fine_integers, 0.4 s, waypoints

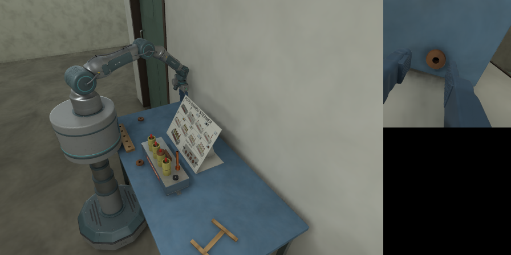R 716 187 73, 0 1 -100, -3 100 1, 58. Base. Camera -8 -1268 1009, 39 70 -60, 88 -48 1
71641,18666,7293,-542,31377,127,5759,0,0,0

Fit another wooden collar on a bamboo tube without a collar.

72453,18846,5673,-541,31381,1568,5759,3,16,1
